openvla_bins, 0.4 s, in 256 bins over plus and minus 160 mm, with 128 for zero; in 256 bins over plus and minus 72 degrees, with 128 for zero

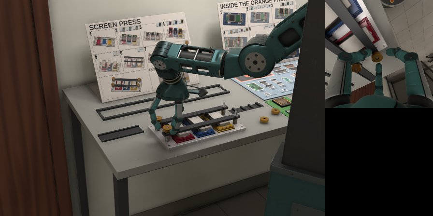R 20 56 1335, -11 94 32, -55 21 -80, 42, tips 0 -28 152, 25 14 152, -26 15 153. Base. Camera 1596, 1 -89 -46

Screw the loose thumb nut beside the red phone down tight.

127 128 128 128 58 92 70 128 128 128 128 128 128 129 127 128 128 128 128
